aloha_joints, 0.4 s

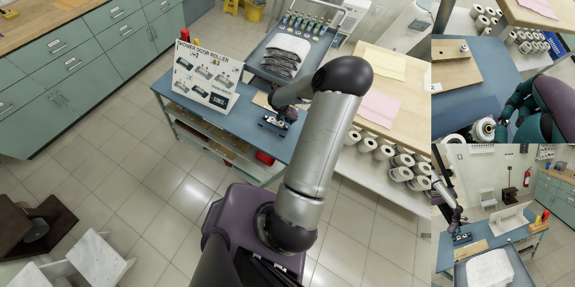R joints -8 53 9 91 115 -48 -55, 601 27 856, 0 0 -100, 47 -88 0, 3, tips 18 33 106, 18 58 108, 6 44 65, -10 42 57, -21 41 52. Torso joints 716. Base. Camera 0 178 1580, 40 17 -90, 39 -92 0
[-0.141, 0.920, 0.149, 1.584, 2.002, -0.835, -0.952, 0.03, 0.018, 0.033, 0.106, 0.018, 0.058, 0.108, 0.006, 0.044, 0.065, -0.010, 0.042, 0.057, -0.021, 0.041, 0.052, 0.716, 0.000, 0.000, 0.000]

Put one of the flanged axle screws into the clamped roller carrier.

[-0.145, 0.933, 0.150, 1.573, 2.001, -0.838, -0.949, 0.00, 0.019, 0.035, 0.105, 0.019, 0.054, 0.106, 0.006, 0.045, 0.065, -0.010, 0.042, 0.057, -0.020, 0.040, 0.053, 0.716, 0.000, 0.000, 0.000]
